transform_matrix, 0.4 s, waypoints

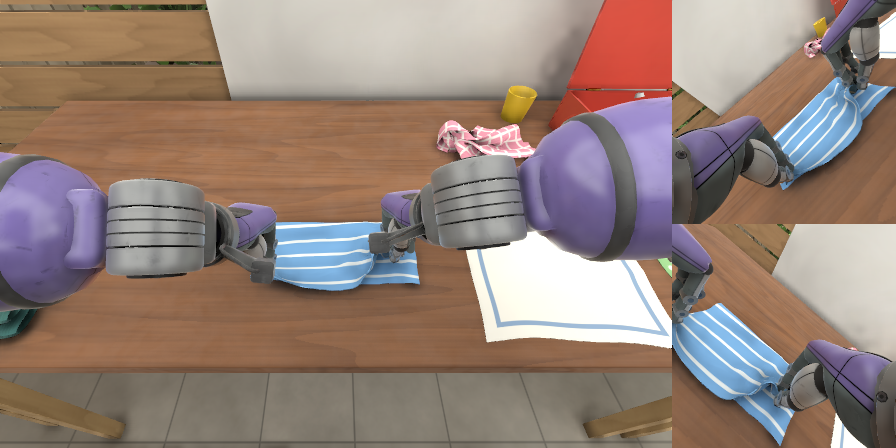R 476 -87 43, -2 -1 -100, 99 17 -2, 0, tips 15 40 125, 21 53 126, 4 51 126, -12 47 122. L 451 104 43, 0 0 -100, -98 21 0, 0, tips 15 -41 125, 21 -49 125, 4 -50 126, -13 -47 122. Base. Head 0 49. Camera 190 0 429, 66 0 -75, 0 -100 0
right matrix: -0.171 0.985 -0.016 0.476 0.985 0.171 -0.008 -0.087 -0.005 -0.017 -1.000 0.043; gripper: 0.000; thumb: 0.015 0.040 0.125; index: 0.021 0.053 0.126; middle: 0.004 0.051 0.126; ring: -0.012 0.047 0.122
left matrix: -0.210 -0.978 -0.002 0.451 -0.978 0.210 0.000 0.104 0.001 0.002 -1.000 0.043; gripper: 0.000; thumb: 0.015 -0.041 0.125; index: 0.021 -0.049 0.125; middle: 0.004 -0.050 0.126; ring: -0.013 -0.047 0.122
base: 0.000 0.000 0.000
head: -0.001 0.851

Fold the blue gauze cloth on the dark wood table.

right matrix: -0.172 0.985 -0.024 0.486 0.985 0.171 -0.010 -0.092 -0.006 -0.025 -1.000 0.068; thumb: 0.016 0.057 0.119; index: 0.020 0.042 0.122; middle: 0.005 0.047 0.124
left matrix: -0.213 -0.977 0.004 0.471 -0.977 0.213 0.001 0.109 -0.002 -0.003 -1.000 0.068; thumb: 0.016 -0.056 0.119; index: 0.020 -0.041 0.122; middle: 0.005 -0.044 0.123
head: -0.001 0.847
